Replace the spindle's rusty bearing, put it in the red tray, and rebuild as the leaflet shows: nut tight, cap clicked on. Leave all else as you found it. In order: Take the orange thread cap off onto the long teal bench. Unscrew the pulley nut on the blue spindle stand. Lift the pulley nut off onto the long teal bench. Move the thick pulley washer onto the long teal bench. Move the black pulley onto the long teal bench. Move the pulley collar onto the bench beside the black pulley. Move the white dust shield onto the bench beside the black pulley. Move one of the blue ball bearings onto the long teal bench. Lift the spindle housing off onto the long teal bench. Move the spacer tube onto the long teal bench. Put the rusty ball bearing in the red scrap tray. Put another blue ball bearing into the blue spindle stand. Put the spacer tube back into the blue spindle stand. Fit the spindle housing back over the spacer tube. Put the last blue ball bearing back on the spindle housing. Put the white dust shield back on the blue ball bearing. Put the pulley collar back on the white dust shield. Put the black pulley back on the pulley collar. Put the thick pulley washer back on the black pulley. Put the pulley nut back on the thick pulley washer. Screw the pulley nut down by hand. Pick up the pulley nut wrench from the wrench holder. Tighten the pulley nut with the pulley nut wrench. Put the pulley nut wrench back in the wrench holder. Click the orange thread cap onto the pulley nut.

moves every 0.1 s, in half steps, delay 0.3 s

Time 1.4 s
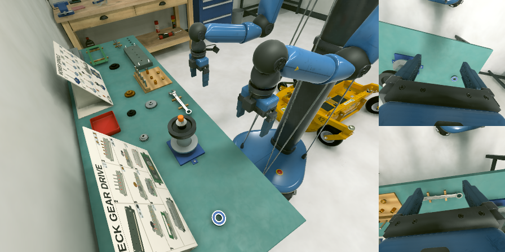C549 R506639447500600500552500415094e580588475 L545617351500600500553500415094e617582376

hold
R500494500499496502500 L497498505499502502500
R501484498497490505470 L492496514498504503460
R506472494486470515500 L477490535496518507460
R512460488476444525500 L457484563497538510460
R522452483465428530500 L449478581496548511472
R532448477457422528500 L446476586495552516500
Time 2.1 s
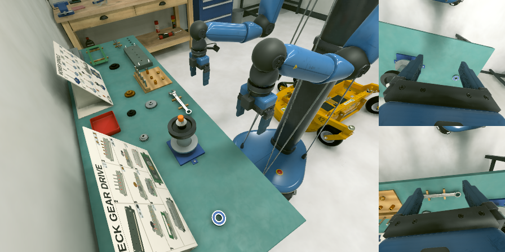C549 R506635447495600495562499421081e584589476 L542616354497600498547500412072e616582377

R539452474454422522500 L456482569497540512500
R541458475456428515500 L475490538499518506500
R534468478467448508500 L486496515
R524480484482472503500
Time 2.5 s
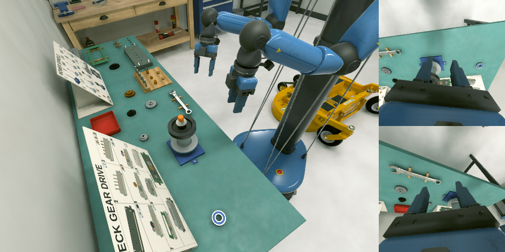C549 R512624442487591460595499468064e596589480 L531612372487599498514500401044e613581383

R514490492493488500500
R507496500
hold
hold
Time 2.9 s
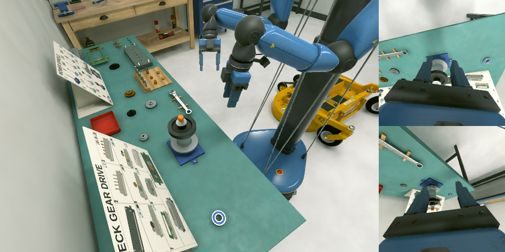C549 R518619439497582443600500494064e598589480 L529611373486599498512500401044e612581383

hold
B502499500
B507498499
R498500499 B514495498
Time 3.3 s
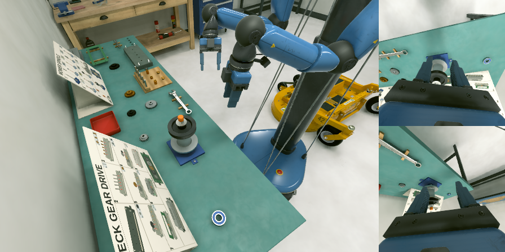C549 R518619439497582443600500494064e598589480 L530611374486599498512500401044e612581383

B520493497
B525491496
B529490496
B532488496
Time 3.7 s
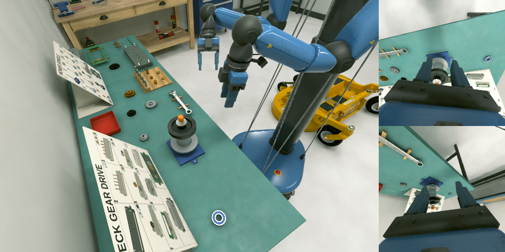C549 R513619438496582443600500494064e592589479 L524611373486599498511500401044e606581382

L500500500 B533488495
B533489495
L502498501500502500500 B531489495
B527490496
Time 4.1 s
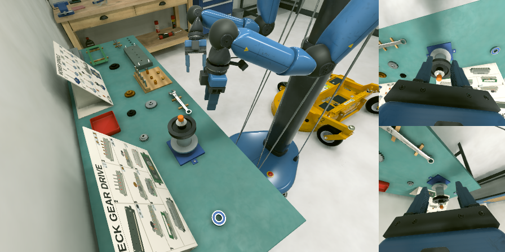C549 R498619437496582443600500492064e578589476 L508611371486599498510500401044e591581380

B523492497
B518494498
L504498500 B511496498
hold
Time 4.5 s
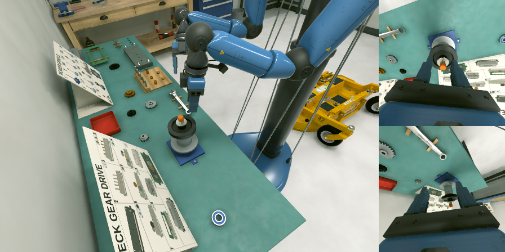C549 R485619436495582443600500491064e566589474 L494611370486599499508500400044e577581377

hold
hold
hold
hold
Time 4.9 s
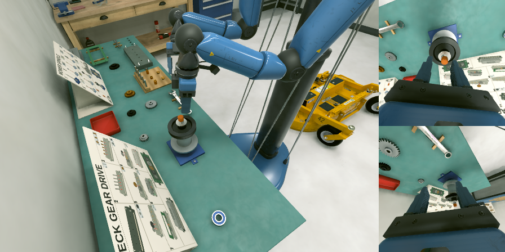C549 R482619436495582443600500491064e563589474 L491611370486599499508500400044e574581377

hold
hold
hold
hold
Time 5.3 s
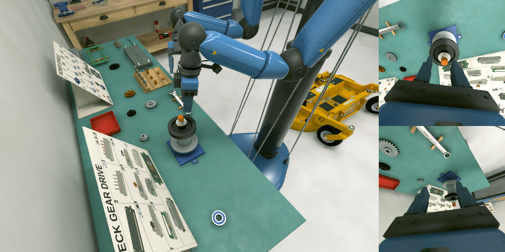C549 R482619436495582443600500491064e563589474 L491611370486599499508500400044e574581377

hold
L498502499
L493510496499496497494
L483524490502488489500
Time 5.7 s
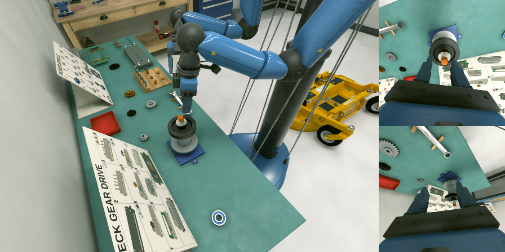C549 R482619436495582443600500491064e563589474 L491611370486599499508500400044e574581377

L474538485503480483500
L478546487503478483500
L485546491503482488500
L493532496501490494500
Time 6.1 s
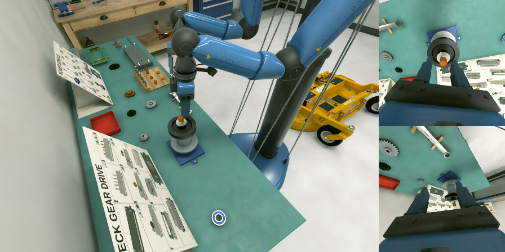C549 R482619436495582443600500491064e563589474 L488616368494600499516500401044e569578376

L498514499
L502504501
hold
hold
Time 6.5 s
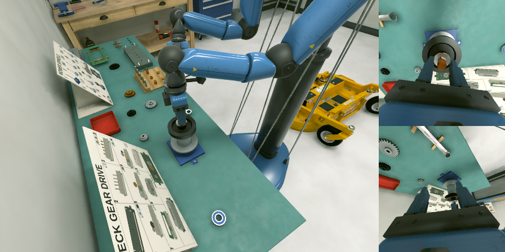C549 R482619436495582443600500491064e563589474 L486624367500600500525500403038e564576375

L500500500500500500462
hold
hold
hold
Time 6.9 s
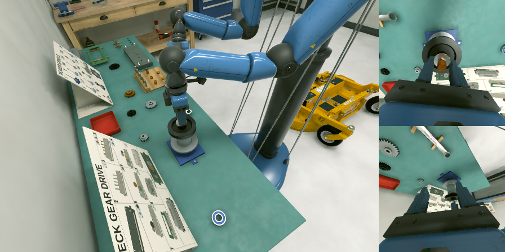C549 R482619436495582443600500491064e563589474 L486624367500600500525500403038e565576375

hold
hold
hold
hold
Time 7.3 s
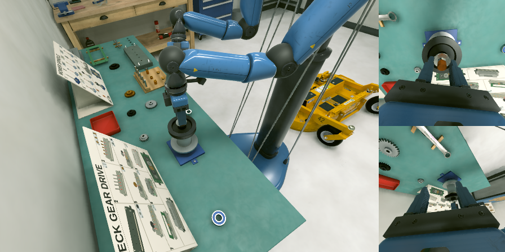C549 R482619436495582443600500491064e563589474 L486624367500600500525500403028e565576375

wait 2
L500496500
L500492500
L500484500
L500474500
L502470501
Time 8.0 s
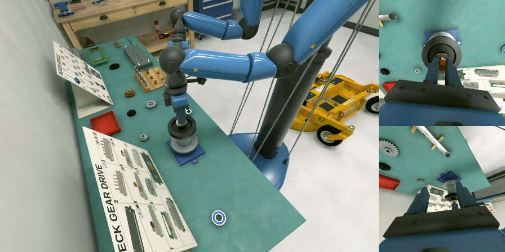C549 R482619436495582443600500491064e563589474 L486624367500600500525500403020e565576375

L504464498
L514468488500498500500
L532480475500496500500
L557504455501490498500
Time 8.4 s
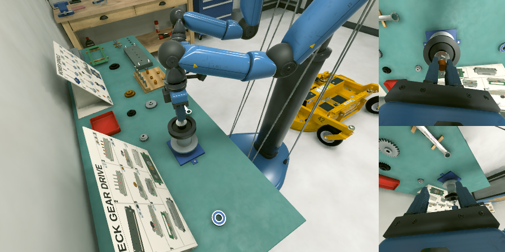C549 R482619436495582443600500491064e563589474 L486618367500600500525500403020e564575375

L578524440501482498500
L588536432500478500500
L592542429498476499500
L592546429498474499500
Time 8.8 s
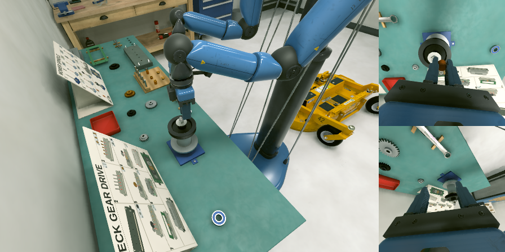C549 R482619436495582443600500491064e563589474 L495616359500600500531500405020e573580372

L588548432500474500500
L588552432500474500500
L586552431498474499500
L585554432498474499500
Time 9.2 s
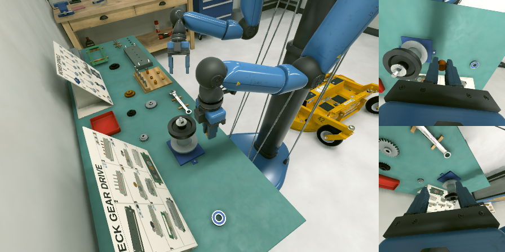C549 R482619436495582443600500491064e563589474 L515626343500600500548500412020e590586371

L585556432498474499500
L585558432498474499500
L584560434498474499500
L583564436498474499500
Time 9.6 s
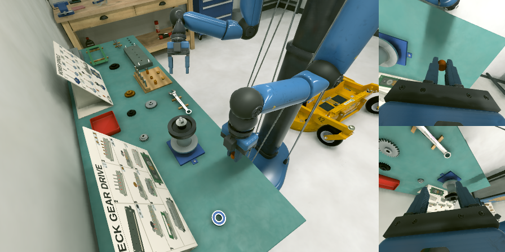C549 R482619436495582443600500491064e563589474 L534638328500600501565501424020e602588372

L580568436498474499500
L572572443498480499500
L559572452498486499500
L537564469
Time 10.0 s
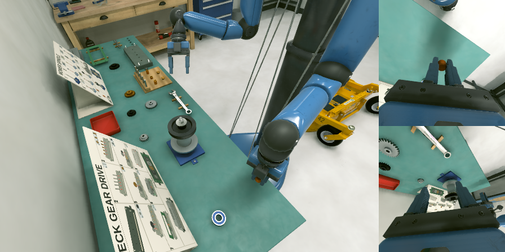C549 R482619436495582443600500491064e563589474 L553652313500600501579500438020e606589373

L515550486
L501530494
L498516499
hold
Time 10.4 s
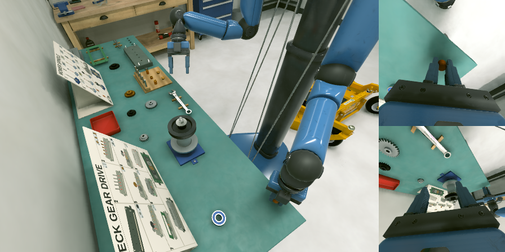C549 R482619436495582443600500491064e563589474 L564667305500600500584500446020e606588370

L500500500500498500500
hold
hold
L500500500500500500518
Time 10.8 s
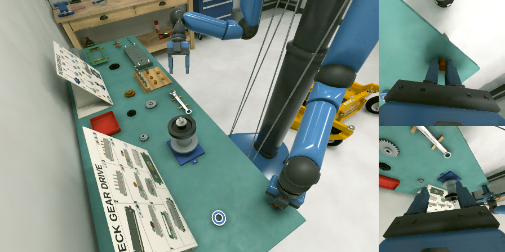C549 R482619436495582443600500491064e563589474 L564670304500600500584500446020e605588369

hold
hold
hold
hold
hold
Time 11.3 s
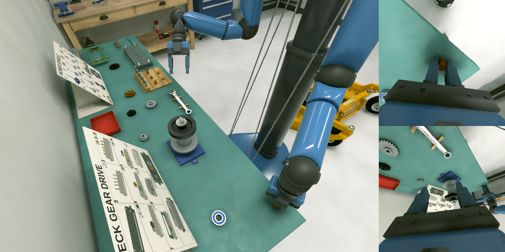C549 R482619436495582443600500491064e563589474 L564670304500600500584500446020e605588369

hold
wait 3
L500490500
L499476502500504500500
L493448508500516500500
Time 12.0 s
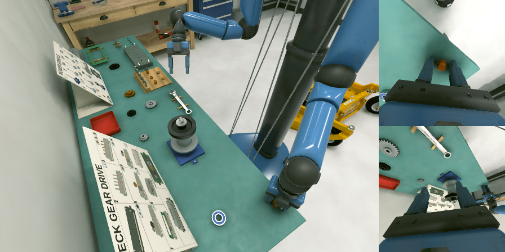C549 R482619436495582443600500491064e563589474 L564670304500600500584500446038e605588369

L483420513500532500500
L468406525500558500500
L455404536500582500500
L446410542502594501500
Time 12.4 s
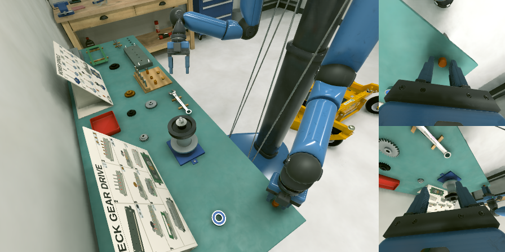C549 R482619436495582443600500491064e563589474 L563662305500600500579500439038e606589372

L442416547503596499495
L436422548501596498500
L432426550500596500500
L428430554499598502500
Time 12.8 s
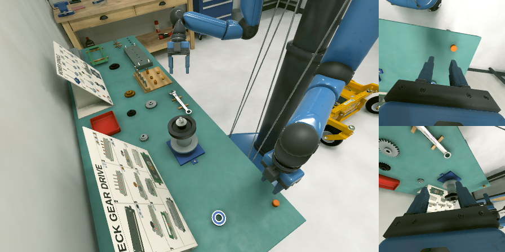C549 R482619436495582443600500491064e563589474 L553641314500600500529500404038e606589373

L424434557495596504500
L423438558492596509500
L420442559490596513500
L417448560488594512500
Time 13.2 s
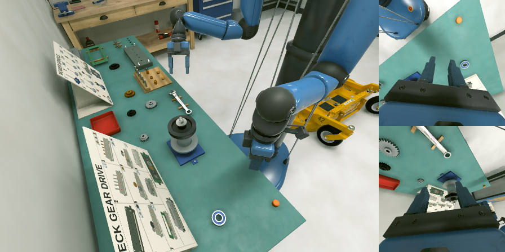C549 R482619436495582443600500491064e563589474 L538625325499600498457498410033e600588371

L414452561488594509500
L414458565487594506500
L413466567489594503500
L414480569490594497500
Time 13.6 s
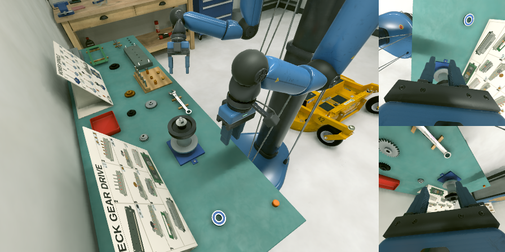C549 R482619436495582443600500491064e563589474 L520613339488599494408487462033e592587372

L414492569492594490500
L418514567495594485500
L428538562496588484500
L449566546499570483500
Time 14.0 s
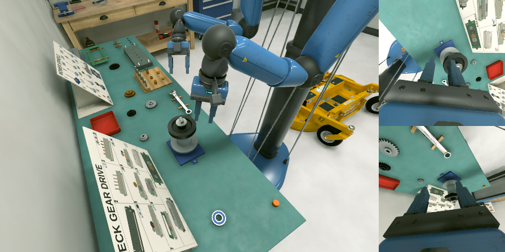C549 R482619436495582443600500491064e563589474 L501607354485599496407488534033e577582373

L468582530502550485500
L486572512502526492500
L496550502501508498500
L501530498500500500500
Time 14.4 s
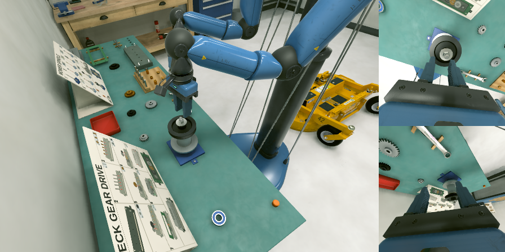C549 R482619436495582443600500491064e563589474 L487617366498600499442499581033e565576375

L503514499
hold
hold
L501500498
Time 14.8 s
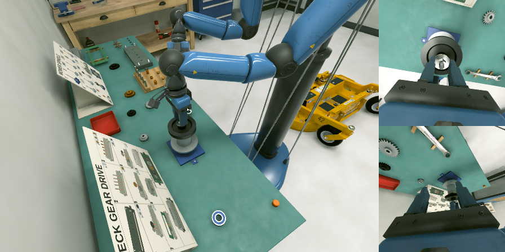C549 R482619436495582443600500491064e563589474 L486627367500600500448500586033e565576375

L501498498500500500467
L500496500
hold
hold
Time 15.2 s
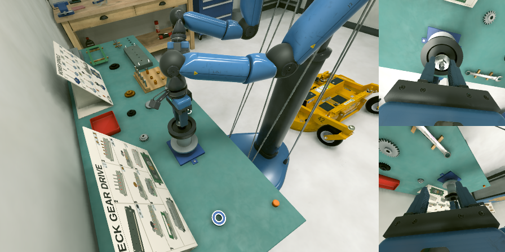C549 R482619436495582443600500491064e563589474 L486627367500600500448500585033e565576375

hold
hold
hold
hold
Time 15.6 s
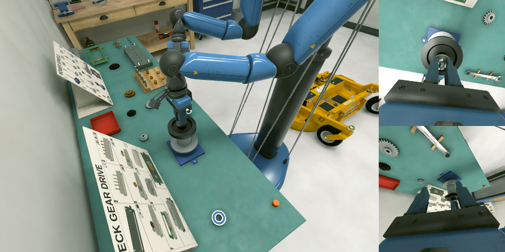C549 R482619436495582443600500491064e563589474 L486626367500600500448500585019e565576375

L500500500500476500500
L500500500500452500500
L500500500500434500500
L500500500500428500500
L500500500500452500500
hold
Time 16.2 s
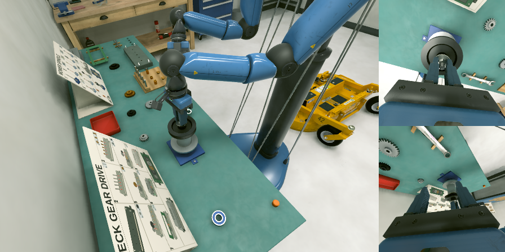C549 R482619436495582443600500491064e563589474 L486626367500600500429500571019e565576375

hold
hold
L500500500500472500500
L500500500500442500500
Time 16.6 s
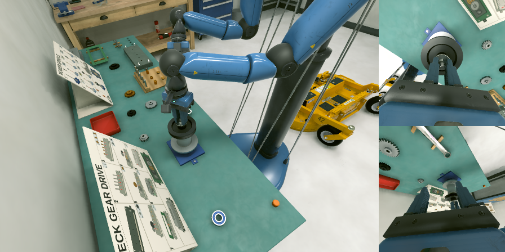C549 R482619436495582443600500491064e563589474 L486626367500600500412500548019e565576375

L500500500500416500500
L500500500500400500500
L500500500500394500500
L500500500500392500500
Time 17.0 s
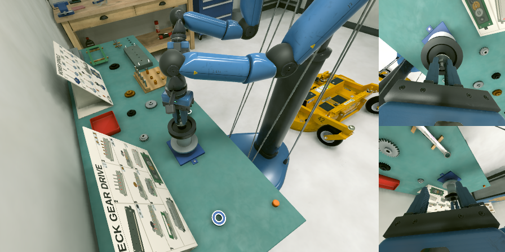C549 R482619436495582443600500491064e563589474 L486626367500600500402500520019e565576375

L500500500500392500500
L500500500500392500500
L500500500500392500500
L500500500500392500500
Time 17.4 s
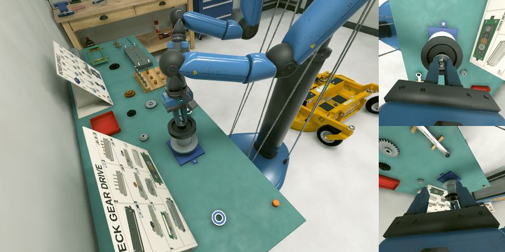C549 R482619436495582443600500491064e563589474 L485626367500600500418500443019e565576375

L502500501500392500500
L502500501500392500500
L502500501500392500500
L502500501500394500500
